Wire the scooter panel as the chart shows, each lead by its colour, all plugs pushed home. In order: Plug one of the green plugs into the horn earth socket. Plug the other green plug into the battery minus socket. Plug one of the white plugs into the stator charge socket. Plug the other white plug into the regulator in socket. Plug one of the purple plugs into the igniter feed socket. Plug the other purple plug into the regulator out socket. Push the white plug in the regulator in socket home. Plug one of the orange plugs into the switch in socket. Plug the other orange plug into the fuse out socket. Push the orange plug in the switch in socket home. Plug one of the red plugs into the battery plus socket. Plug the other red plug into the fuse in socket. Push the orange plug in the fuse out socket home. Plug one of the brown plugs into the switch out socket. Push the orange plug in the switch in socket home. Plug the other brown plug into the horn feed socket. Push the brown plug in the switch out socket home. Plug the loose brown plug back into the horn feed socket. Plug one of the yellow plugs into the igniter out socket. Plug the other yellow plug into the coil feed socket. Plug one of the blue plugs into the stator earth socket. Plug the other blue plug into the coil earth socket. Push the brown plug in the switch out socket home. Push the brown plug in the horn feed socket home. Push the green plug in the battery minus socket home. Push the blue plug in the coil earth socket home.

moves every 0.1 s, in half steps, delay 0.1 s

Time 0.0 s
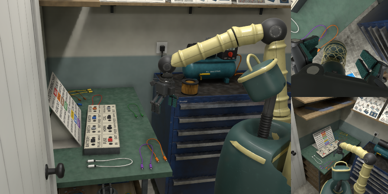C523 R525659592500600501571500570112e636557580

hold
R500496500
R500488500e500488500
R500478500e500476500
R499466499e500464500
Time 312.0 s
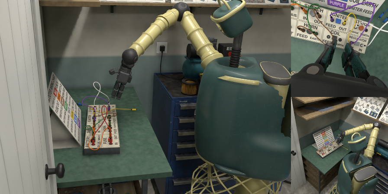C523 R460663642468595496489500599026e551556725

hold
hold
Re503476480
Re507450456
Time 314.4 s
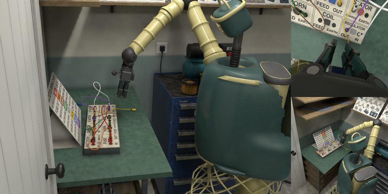C523 R468668660487599498480500598026e558540712

R533544575506490475500
R529552568504494484500
R523558562503498494500
R517558548
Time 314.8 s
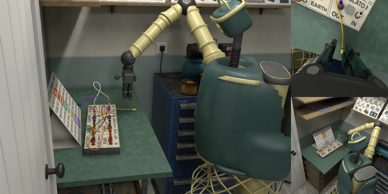C523 R474679675499600500475500597026e558547721

R509552534501500499500e486524517
R503536520
R501520510
R501508504
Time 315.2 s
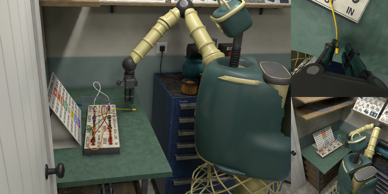C523 R476688681500600500475500597026e556551723

R501504501
hold
hold
hold
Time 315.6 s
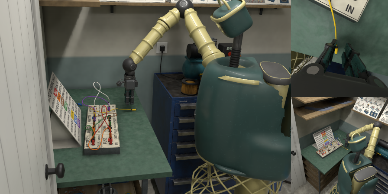C523 R476688681500600500475500597026e555551723

R503506497499494504500
R506516494497488508500
R510526493494482514500
R510530493493478518500
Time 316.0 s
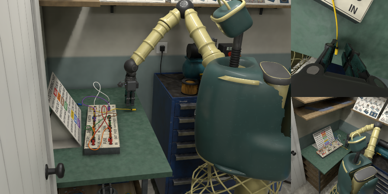C523 R477692680494600498467500595026e557552725

R507534493494482514500e504520521
R503536497e487518510
R501532499500498503500e483512500
R500520497e487506499
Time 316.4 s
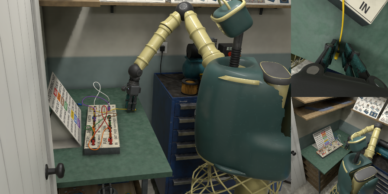C523 R477699680488599495460500591026e555556728

R501506499e493502499
R500500500e499500499
hold
hold
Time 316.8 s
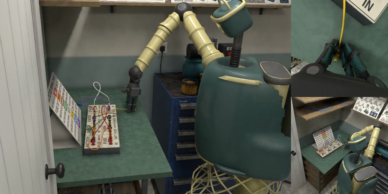C523 R478700680487599495460500591026e555556728

R500498500500500500482
hold
hold
hold
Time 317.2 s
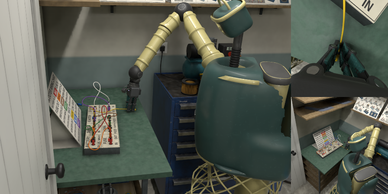C523 R478700680487599495460500591011e555556728

R501498499
R501486499
R499468499500500500497
R499446499500500500497
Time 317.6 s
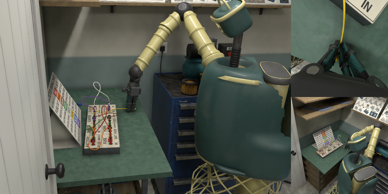C523 R478697680487599495460500591011e557555728

R501434499500500500497
R501444499500500500497e538490510
R500464500500500500497
R499486501500500497504
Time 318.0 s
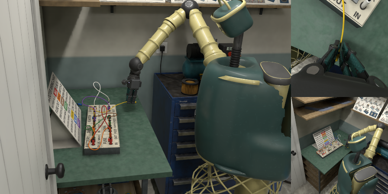C523 R478686680487599495460500591011e565552730

R499496499
R500500497500500500500
hold
hold
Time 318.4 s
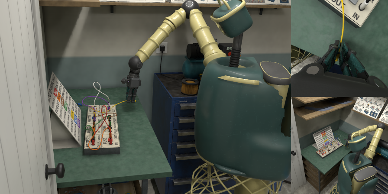C523 R478685679488599495460500591010e565552730

R496490490500506500500
R491478477501516499500
R484462456501534496500
R476450436501546496500e469442418
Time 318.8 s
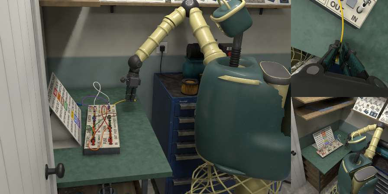C523 R476681675488599496472500596010e563547723

R469448424500544506500e474438410
R466454415499532518500e483436404
R464462414497518531500e490430391
R464472414497508540500e493438394
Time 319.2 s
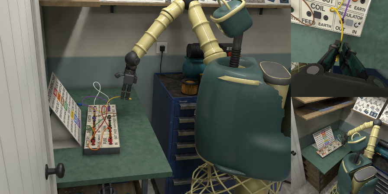C523 R469671658476597500497499600010e558532701

R470480425497502537500e494454410
R479490442499500530500e491466418
R481492453497498525500e491476435
R480494452499498524500e482498479
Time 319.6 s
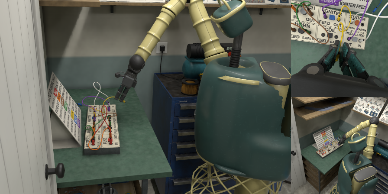C523 R463668644454589500498499600010e556524683

R477502446499500524500e465538550
R470506448499500527500e448568589
R464510451499500530500e439576581
R456524453497500525500e422576550
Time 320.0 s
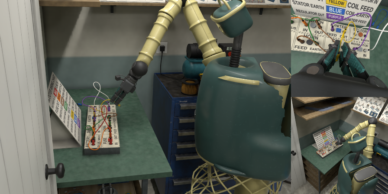C523 R457669633439579500499499600010e546535694

R450542454497500520500
R453550470500500514500
R465550490500500511500
R480532500
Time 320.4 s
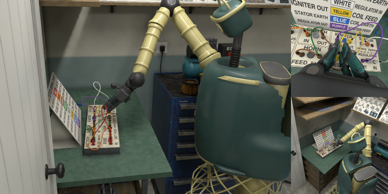C523 R447679626431572500499500600010e529549697

R490518501
R496508499
R497506500
R497504500
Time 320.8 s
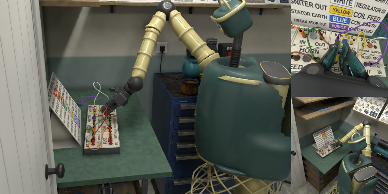C523 R446681626430571499499500600010e526552698

hold
R500500500
hold
hold
R497510500
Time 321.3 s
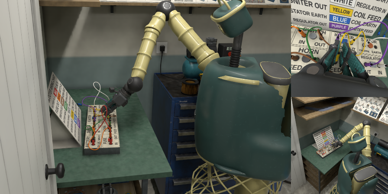C523 R446682626430571499499500600010e526553698

R496520499
R497522500500500503500
R500514500
R504508499e494504497
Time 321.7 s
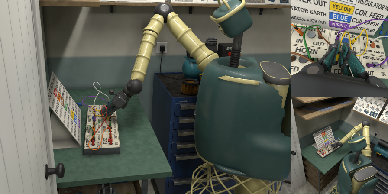C523 R445685626429570499499500600010e523556700

R507506499e497498494
R511504500e501498499
R517502500e506496503
R520500500e507494501
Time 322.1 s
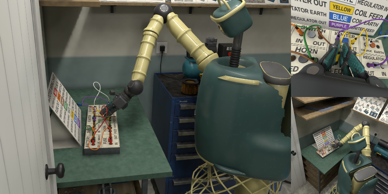C523 R446685626428569499499500600011e523556700

R521502499e507492499
R520502500500500494500e506492497
R517504500e504494499
R517504500
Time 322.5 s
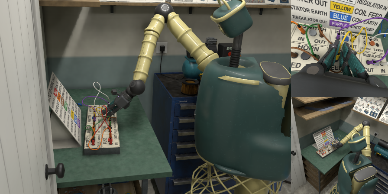C523 R448684626428569499499500600011e524556700

R517506500501500496490
R511510500
R504512499
R503514500
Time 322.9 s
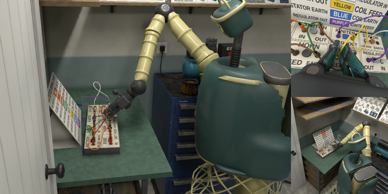C523 R450685626429570500499500600011e524556700

R503518500
hold
hold
hold
hold
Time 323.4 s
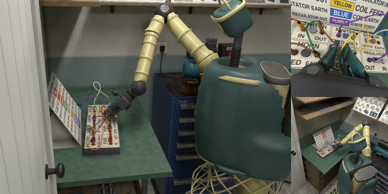C523 R450686626429570500499500600010e523557700

hold
R501506499
R501502499500500497515
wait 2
R500498500
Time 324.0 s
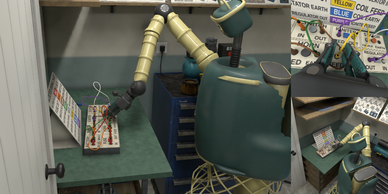C523 R450686626429571500499500600026e523556700

R501496499
R513486499500500497500
R525472500500500492500
R540458500501500482500
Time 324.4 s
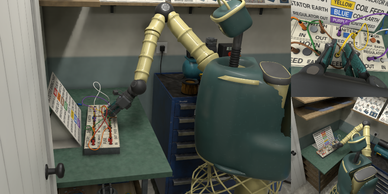C523 R452683626431573500499500600026e527552699

R545452500501498470500e575398433
R544452498500500469500e579394415
R538454498500500472500e572408413
R534456500500500475500e563436447
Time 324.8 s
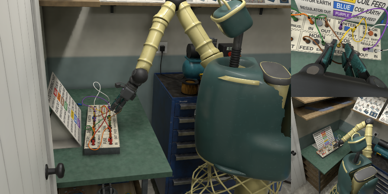C523 R462674626447585500499500600025e542532685

R525440506501504479500e559474517
R520422511500508480500e561498563
R504408521500508480500e553512578
R483402528500508477500e530532589
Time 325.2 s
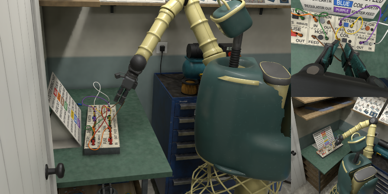C523 R465658628460591501503501600022e554530694

R461408543501510476500e507542581
R439424558500510477500e490540558
R420454567500512480500e469538531
R408476567501512484500e458538520
